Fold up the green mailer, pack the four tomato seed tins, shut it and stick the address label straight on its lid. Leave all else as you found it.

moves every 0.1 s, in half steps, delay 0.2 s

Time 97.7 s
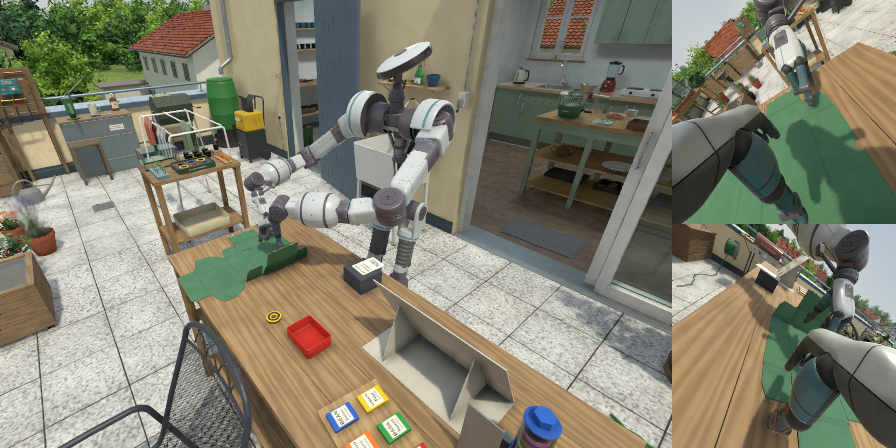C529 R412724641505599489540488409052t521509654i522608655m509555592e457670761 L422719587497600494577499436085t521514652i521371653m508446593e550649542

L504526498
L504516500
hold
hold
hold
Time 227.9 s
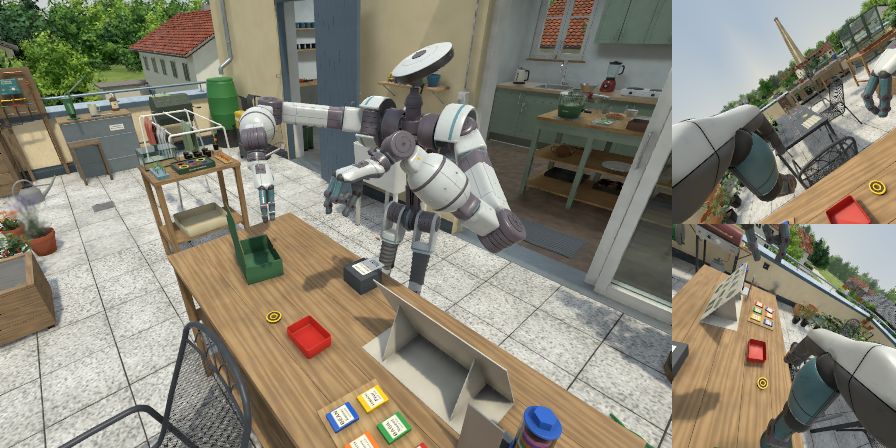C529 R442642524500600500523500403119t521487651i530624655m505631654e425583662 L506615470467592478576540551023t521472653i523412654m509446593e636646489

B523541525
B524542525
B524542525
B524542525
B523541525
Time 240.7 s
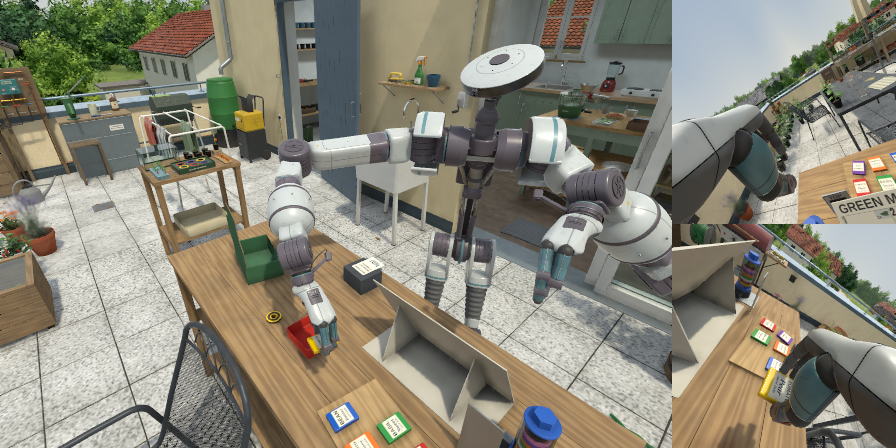C529 R487690426499600499544499410050t521522653i530592655m505593654e463602554 L602615382475591469557540572023t521472653i523412654m509446593e720646440

R446500598502504500500
R450504598500504500500
R450504598500506500500
R450504600502506500500
R450504600502506500500
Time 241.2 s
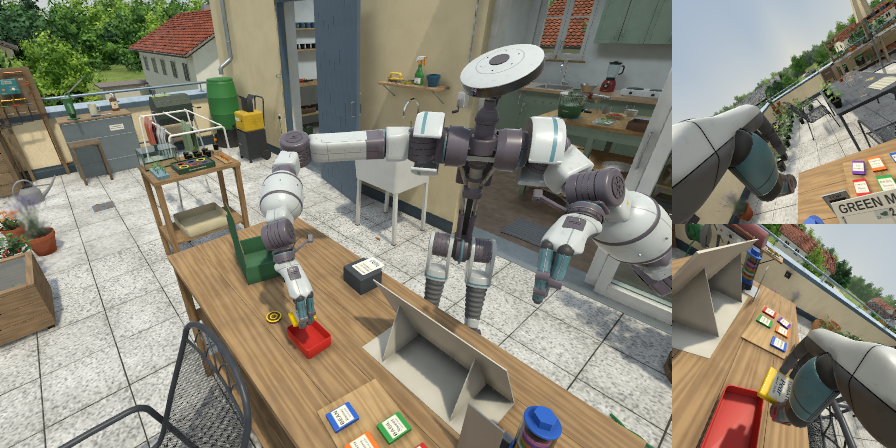C529 R472690451500600499540499408050t521522653i530592655m505593654e461601580 L602615383475592469557540572023t521472653i523412654m509446593e720646440

R452506598
R450504598500504500500
R450502598500506498500
R452504600502506498500
R452506600502506500500
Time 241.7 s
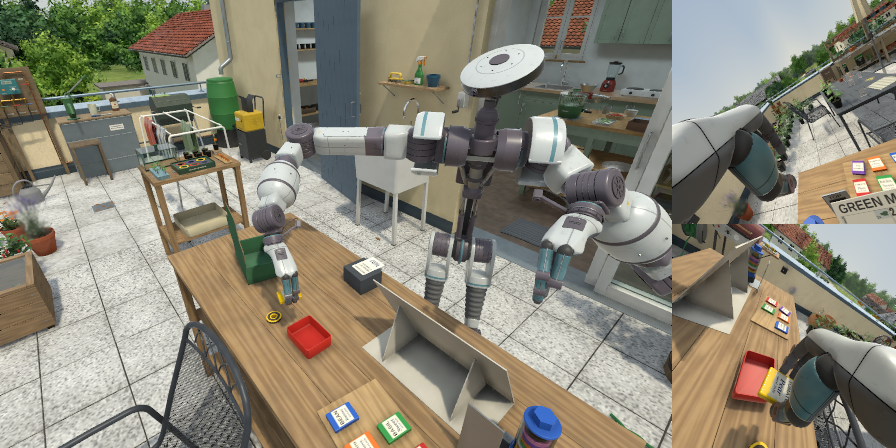C529 R457691480500600499535499406050t521522653i530592655m505593654e465600608 L602615383475592469557540572023t521472653i523412654m509446593e720646440

R450504600e527498571
R450504600502504500500e529502569
R450504598500506500500
R450504598500506500500
R450506600502506500500
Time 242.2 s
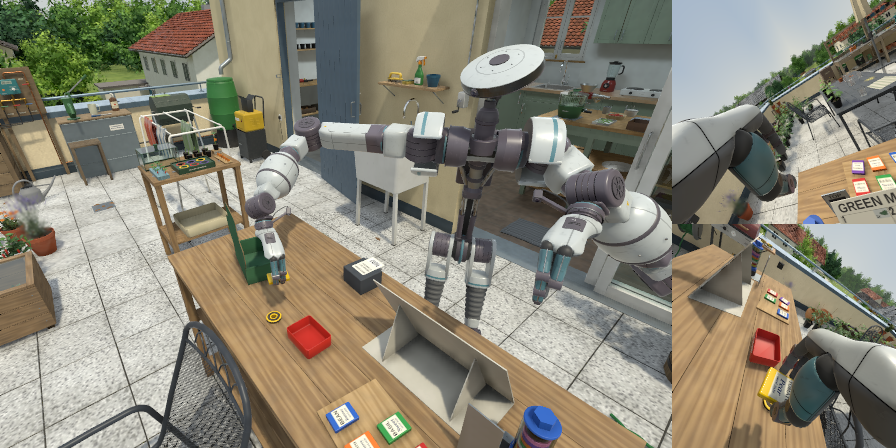C529 R444692506500600499531499405050t521522653i530592655m505593654e473599628 L602615383475591469557540572023t521472653i523412654m509446593e720645440

R452504598502506500500
R452504598
R450504600500504500500e530508547
R450504600500506500500e530510545
R450504600500506500500
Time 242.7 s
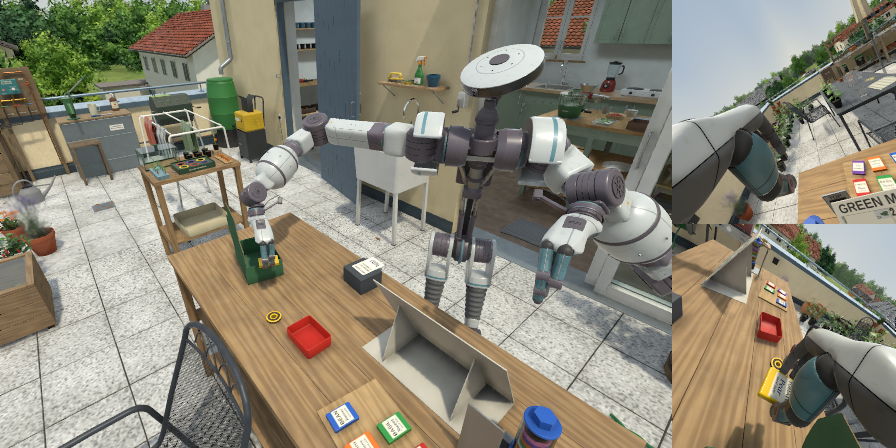C529 R432693529500600499527500404050t521522653i530592655m505593654e479598639 L602615383475592469557540572023t521472653i523412654m509446593e720646440

R450506600502506500500
R450504598502506500500
R450504598502506500500
R454504594
R465504573502504500500
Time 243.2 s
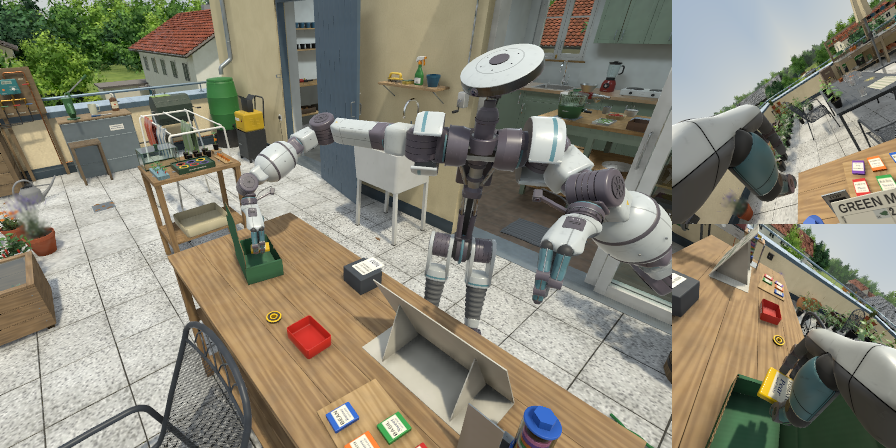C529 R417694558500600499521499402050t521522653i530592655m505593654e487600651 L602615383475592469557540572023t521472653i523412654m509446593e720645440

R478502545
R489500520
hold
hold
hold
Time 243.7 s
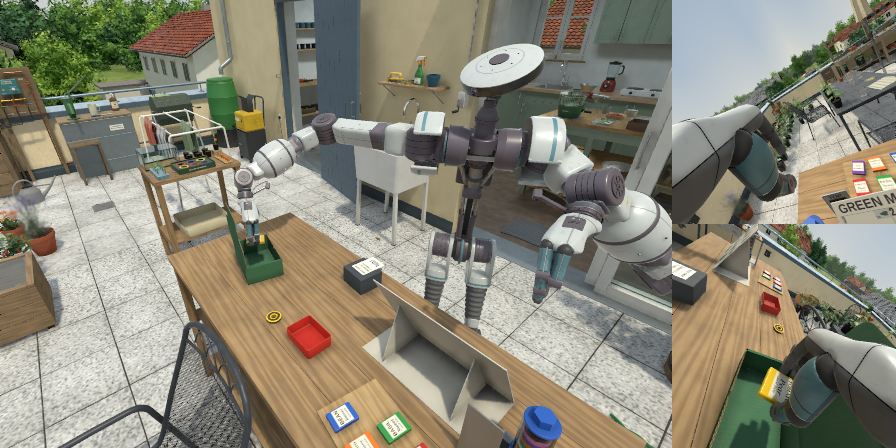C529 R411694569500600500519500402050t521522653i530592655m505593654e489601653 L602615383475592469557540572023t521472653i523412654m509446593e720645440

R492532510
R485564519
R483582519
R488582510
R494582504
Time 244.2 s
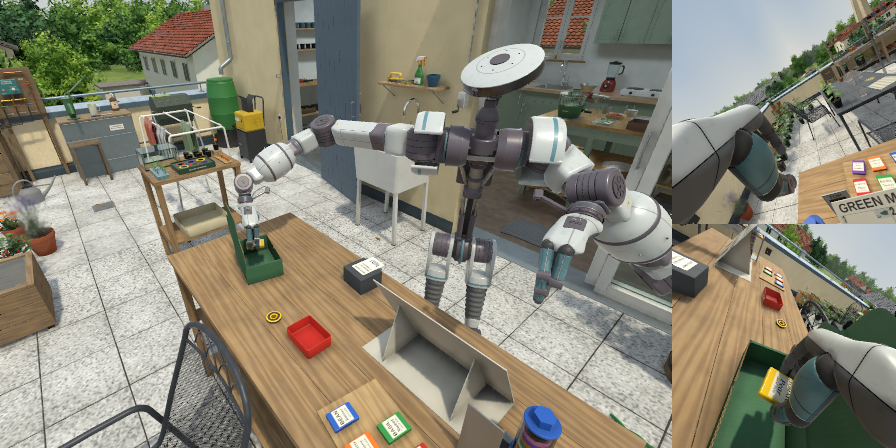C529 R410702572500600500519500402050t521522653i530592655m505593654e487603651 L603615383475592469557540572023t521472653i523412654m509446593e720645440

R500576500
R502560500
R500542500
R500528500
R500518500
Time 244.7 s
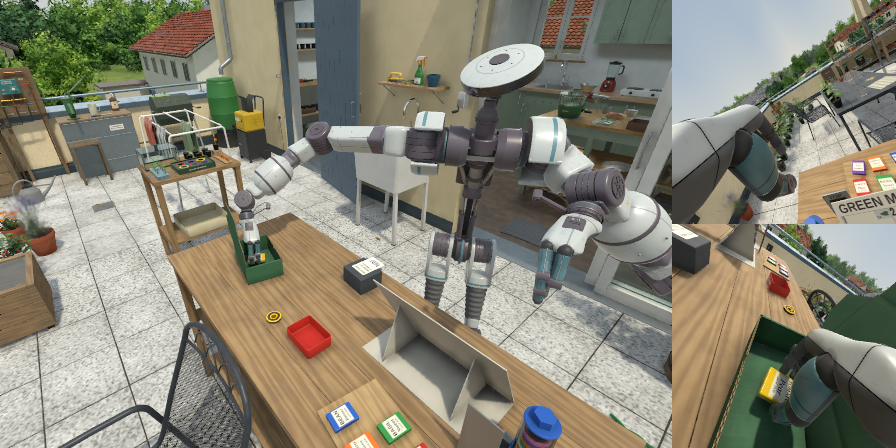C529 R409721573500600500520500402050t521522653i530592655m505593654e483609644 L602615383475592469557540572023t521472653i523412654m509446593e720645440

R500512500
R500508500
hold
hold
hold
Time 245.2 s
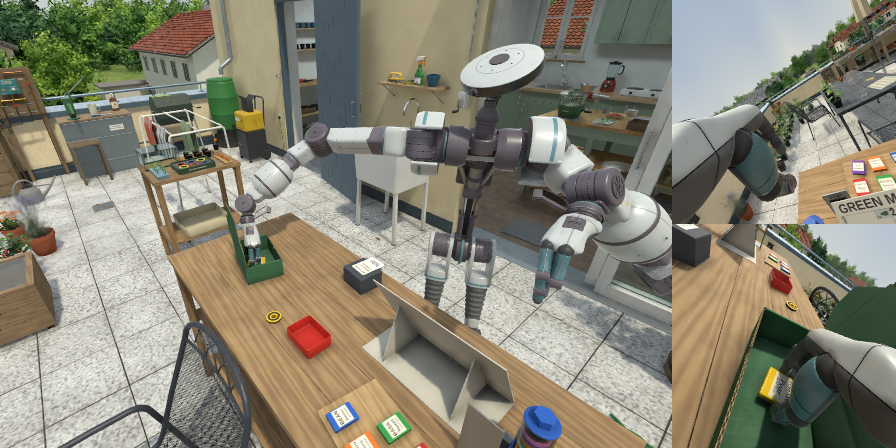C529 R408725573500600500519500402050t521522653i530592655m505593654e482611642 L602615383475592469557540572023t521472653i523412654m509446593e720645440

R500502500
R500506500
R500508498
R500510498
R500510500
R500500500
R500498500
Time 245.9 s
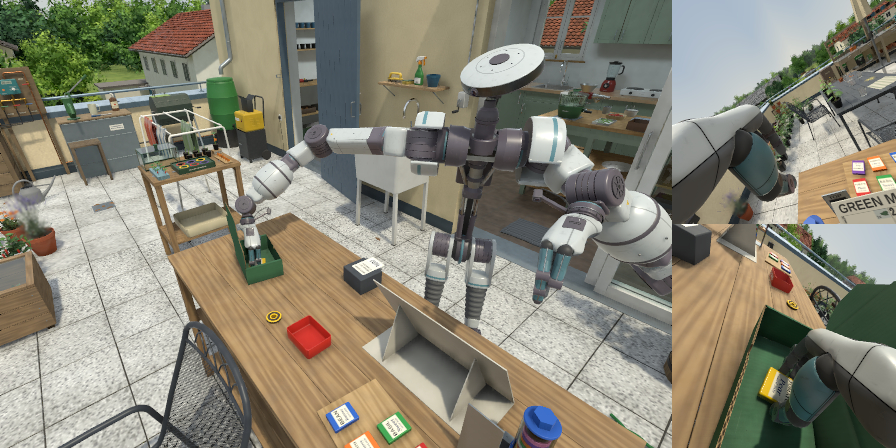C529 R408727572500600500520500402050t521522653i530592655m505593654e481612641 L602615383475592469557540572023t521472653i523412654m509446593e720645440

hold
R500500500498500500500
hold
hold
Rt501513498i499492498m501496499
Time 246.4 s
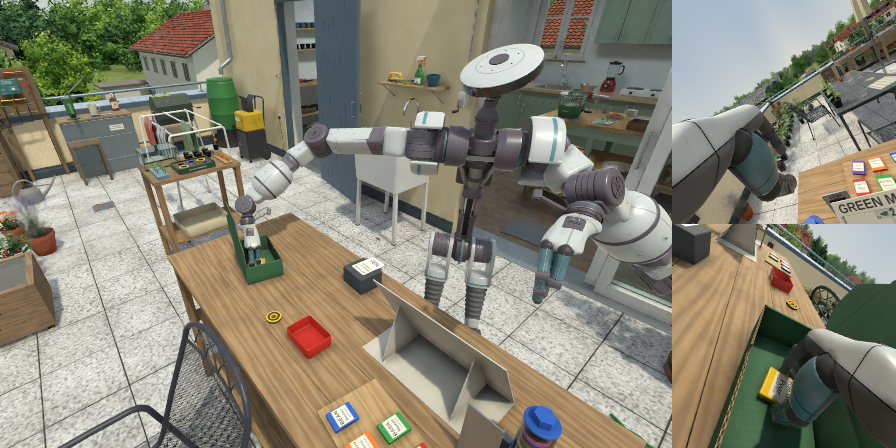C529 R408727572500600500520500402050t521522653i530592655m505593654e482612642 L602615383475592469557540572023t521472653i523412654m509446593e720645440

R500498500t500505500i500497500m500498500
Rt500499500i501500500m499500500
Ri500501500m500501500
Ri500501500
Rt500500499i500501500m500501500
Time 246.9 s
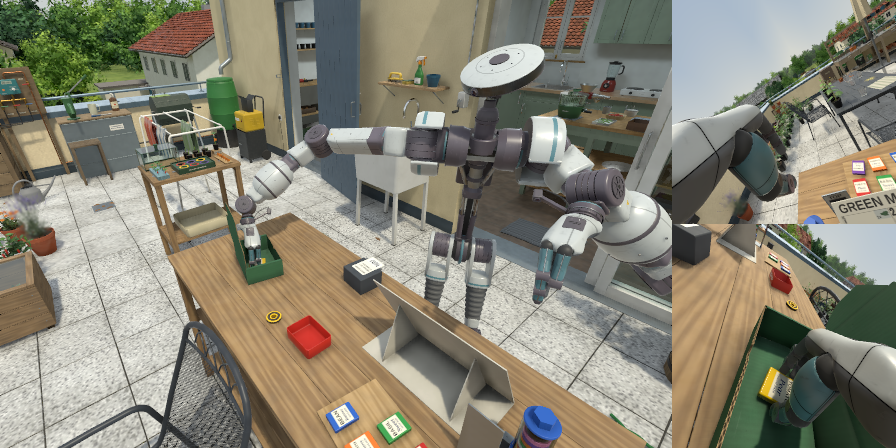C529 R409726572500600500520500402053t521520654i530593655m505594655e482612642 L602615383475592469557540572023t521472653i523412654m509446593e720645440

Rt500498500i500502500m500503500
Rt500494500i500507500m500506500
hold
Rt500497500
hold
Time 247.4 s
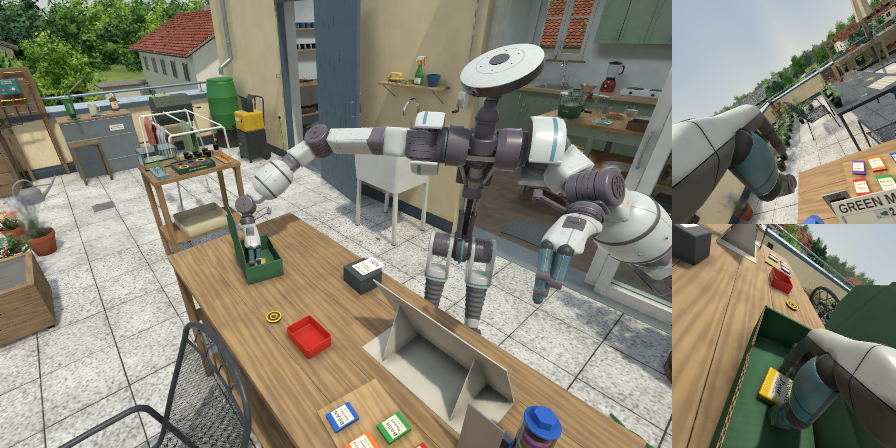C529 R409726572500600500520500402062t521516653i530599655m506599655e482612642 L602615383475592469557540572023t521472653i523412654m509446593e720645440

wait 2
R498498500
R498492500
R500458500
R502418502
R504394500
R506390494
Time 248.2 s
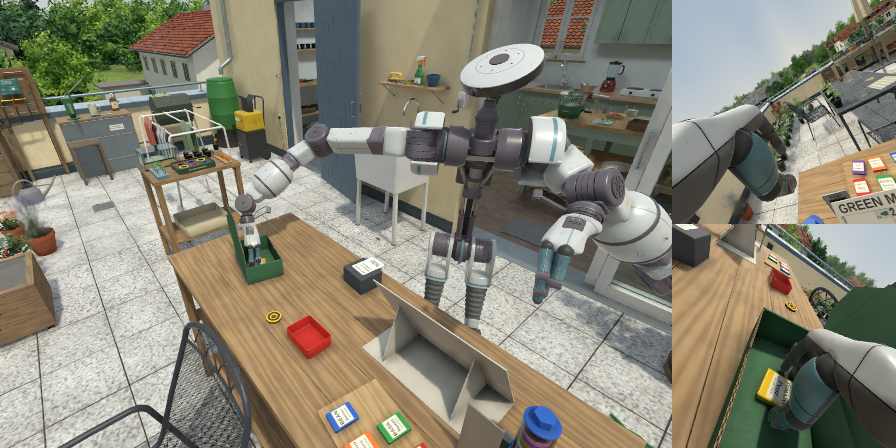C529 R408723572500600500520500402066t521515653i530601655m506600655e483611643 L602615382475592469557540572023t521472653i523412654m509446593e720645440

R515402471
R526418447500498498500
R537444424500496498500
R545468410500496498500
R548486402500496500500
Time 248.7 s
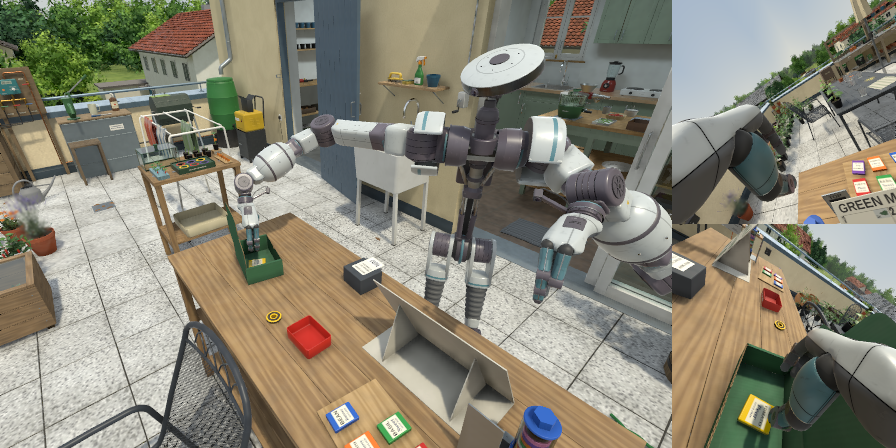C529 R412696565499600500520500402066t521515653i530601655m506600655e487601651 L602615383475592469557540572023t521472653i523412654m509446593e720645440

R548492402500496500500
R548494402500496500500
R550496402498496498500
R550496400498496498500
R548496402498494500500
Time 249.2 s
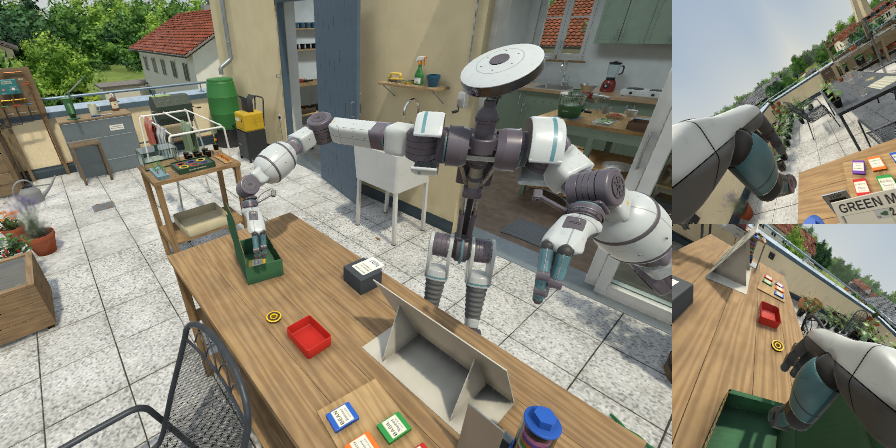C529 R424693542499600501523501403066t521515653i530601655m506600655e483598645 L602615383475592469557540572023t521472653i523412654m509446593e720645440

R550496400
R550496402500496500500
R550494402500496500500
R550494402500496500500
R548496402498496500500
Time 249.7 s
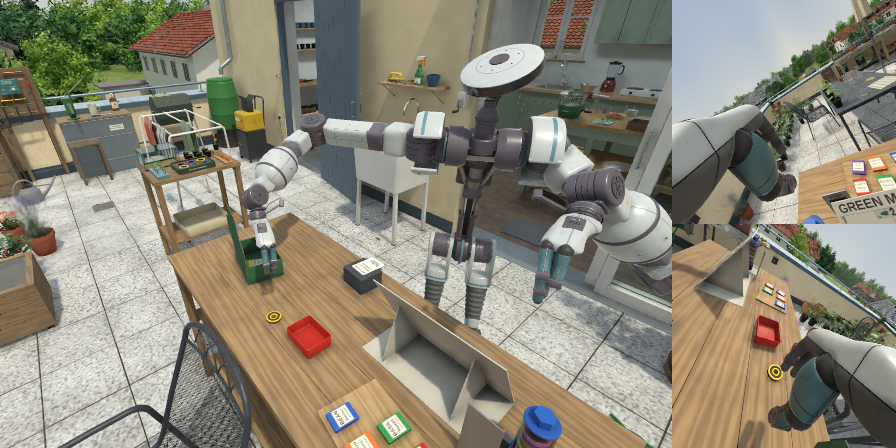C529 R439692514500600500528500404066t521515653i530601655m506600655e474597630 L602615383475592469557540572023t521472653i523412654m509446593e720645440

R548496402498494500500
R548496402
R550494402500496500500
R550496402500496500500
R550494400498496500500
